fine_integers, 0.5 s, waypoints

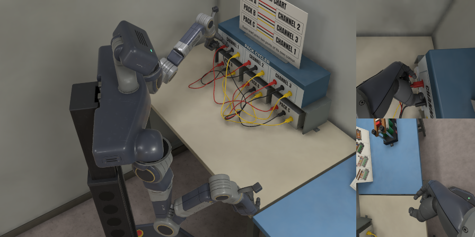R 422 -210 1030, 52 73 -44, 18 -59 -78, 13, tips 15 27 124, 15 67 125, 6 43 74, -10 41 66, -22 39 60. L 473 720 1031, 72 -4 -69, 48 -70 54, 28, tips 15 -18 124, 15 -77 125, 7 -44 73, -10 -41 63, -22 -40 58. Base. Camera 138 -1082 2266, 3 73 -69, 99 -10 -6
42243,-21031,103035,-20940,1118,-7062,1316,1538,2702,12417,1493,6727,12506,619,4309,7357,-995,4054,6568,-2154,3898,5958,47270,71955,103085,24203,9920,9993,2755,1451,-1755,12412,1463,-7658,12540,662,-4362,7335,-983,-4074,6328,-2193,-3977,5772,0,0,0

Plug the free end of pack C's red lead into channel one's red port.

42238,-21050,103037,-20931,1128,-7054,1326,1564,2683,12419,1481,6753,12514,611,4329,7390,-998,4060,6573,-2132,3895,5963,45660,71813,104469,24204,9924,9989,2768,1462,-1752,12414,1445,-7724,12504,662,-4374,7361,-983,-4073,6569,-2126,-3860,5983,-4,-4,1
